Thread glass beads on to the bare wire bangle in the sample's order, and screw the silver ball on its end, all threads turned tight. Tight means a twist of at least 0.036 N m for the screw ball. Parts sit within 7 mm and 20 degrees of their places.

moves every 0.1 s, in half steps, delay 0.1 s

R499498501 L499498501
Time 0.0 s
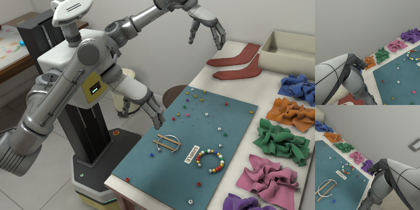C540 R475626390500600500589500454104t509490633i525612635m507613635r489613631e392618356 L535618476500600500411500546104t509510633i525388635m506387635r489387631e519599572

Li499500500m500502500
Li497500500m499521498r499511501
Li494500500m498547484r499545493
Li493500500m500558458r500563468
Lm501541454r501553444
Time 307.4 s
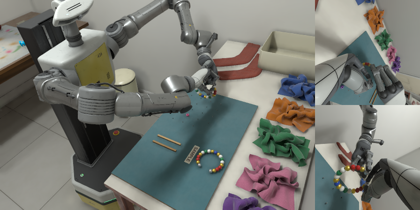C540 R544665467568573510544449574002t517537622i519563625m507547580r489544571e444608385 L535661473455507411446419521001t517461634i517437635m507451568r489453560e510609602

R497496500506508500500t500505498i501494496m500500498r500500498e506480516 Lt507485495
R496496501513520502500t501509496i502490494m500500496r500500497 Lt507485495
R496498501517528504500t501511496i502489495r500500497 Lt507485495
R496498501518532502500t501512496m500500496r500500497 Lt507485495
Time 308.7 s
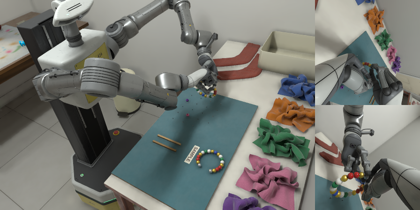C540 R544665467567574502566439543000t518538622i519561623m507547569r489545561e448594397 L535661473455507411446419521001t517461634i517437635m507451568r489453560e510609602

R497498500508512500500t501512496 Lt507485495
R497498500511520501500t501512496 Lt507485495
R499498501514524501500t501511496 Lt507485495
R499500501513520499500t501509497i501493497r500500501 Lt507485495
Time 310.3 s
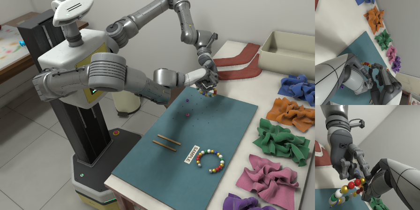C540 R544665467566575496575435513000t518537622i520560623m507548569r489546561e452594403 L535661473455507411445419521001t517461634i517437635m507451568r489453560e510609602

R497498500500502500500t500501500i500499500m500500501r500500501 Lt507485495
R497498500501504499500t500499500i500501500m500500499r500500499 Lt507485495
Rm500500499r500500499 Lt507485495
R499500499494494500500t500499500i500501500 Lt507485495
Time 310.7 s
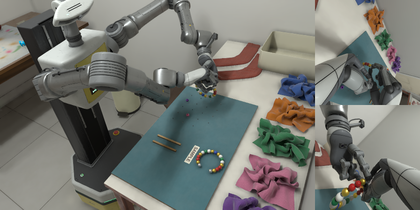C540 R544665467567575496574434512002t517536622i519561623m507548569r489546561e453594404 L535661473455507411446419521001t517461634i517437635m507451568r489453560e510609602

R501498501469464501500i500501500e484484488 Lt507485495
R500496503446436503500t499496500i499504500 Lt507485495
R499494501433422504500t499496500i499505500e470486467 Lt507485495
R497498500442426501500t499496500 Lt507485495
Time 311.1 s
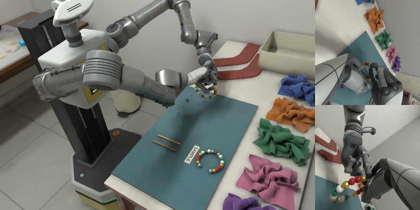C540 R544665468567574496562447558007t517533622i519565623m507548569r489546561e448591400 L535661473455507411445419521001t517461634i517437635m507451568r489453560e510609602

R497500497476446497500t500499500i500501500 Lt507485495
R498502489506468497500 Lt507485495
R499500484511484498500 Lt507485495
Rt500501500i500502500m500499505r500498505 Lt507485495
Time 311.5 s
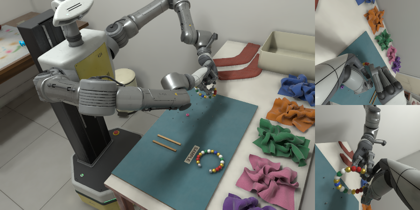C540 R545665467568573509543451576009t517531622i519566623m507548569r489546561e444608385 L535661473455507411446419521001t517461634i517437635m507451568r489453560e510609602

Rt500502500m500499508r500497507 Lt507485495
Rm500499508r500498507 Lt507485495
Rt500501500i499501501m499500506r500499505 Lt507485495
R497498497r500500504 Lt507485495
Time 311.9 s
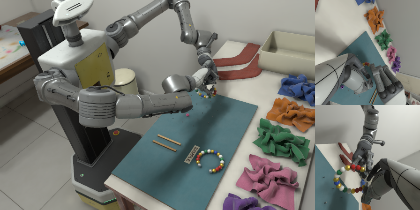C540 R544665467568573510542450576008t517533622i518568623m507546578r489543569e444610384 L535661474455507411446419521001t517461634i517437635m507451568r489453560e510609602

R496498496m500500502 Lt507485495
Lt507485495
R497498500m500501501 Lt507485495
Lt507485495
Lt507485495
